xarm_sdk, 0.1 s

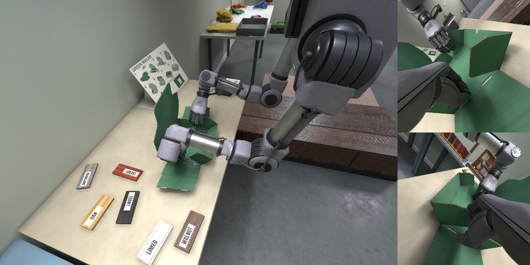R 434 -101 47, 14 10 -98, -1 100 10, 28, tips 15 25 124, 22 67 126, 5 68 125, -13 71 121, -32 66 109. L 471 134 21, 19 -3 -98, 0 100 -3, 0, tips 16 -41 124, 21 -53 125, 5 -51 123, -11 -50 119, -30 -55 108. Base. Camera 199 642 714, 23 -69 -68, -97 -25 -7
right.set_servo_cartesian([434.3, -101.1, 47.1, 174.5, 8.4, 179.9])
right.set_gripper_position(249)
right.move_thumb(14.8, 24.7, 124.3)
right.move_index(22.3, 67.5, 125.6)
right.move_middle(5.0, 68.2, 125.3)
right.move_ring(-13.0, 71.3, 121.0)
right.move_little(-32.1, 66.4, 109.2)
left.set_servo_cartesian([470.8, 133.8, 21.3, -178.1, 11.2, -179.9])
left.set_gripper_position(0)
left.move_thumb(16.3, -40.7, 124.3)
left.move_index(21.0, -53.4, 125.1)
left.move_middle(5.0, -50.9, 123.0)
left.move_ring(-11.0, -49.5, 119.4)
left.move_little(-29.7, -54.8, 108.5)
base.move(0.0, 0.0, 0.0)

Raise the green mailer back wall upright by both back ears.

right.set_servo_cartesian([415.6, -100.5, 60.6, 173.3, -4.6, 180.7])
right.set_gripper_position(305)
right.move_thumb(14.7, 22.1, 124.3)
right.move_index(22.6, 70.5, 125.4)
right.move_middle(5.0, 71.1, 125.2)
right.move_ring(-13.4, 75.3, 121.1)
right.move_little(-33.5, 72.3, 109.2)
left.set_servo_cartesian([469.7, 134.7, 17.2, -178.1, 5.8, -179.9])
left.move_thumb(23.3, -76.7, 105.4)
left.move_index(20.0, -36.3, 116.1)
left.move_middle(5.0, -37.9, 116.1)
left.move_ring(-11.0, -47.6, 118.6)
left.move_little(-30.6, -54.4, 108.5)
base.move(-0.2, 0.0, 0.0)
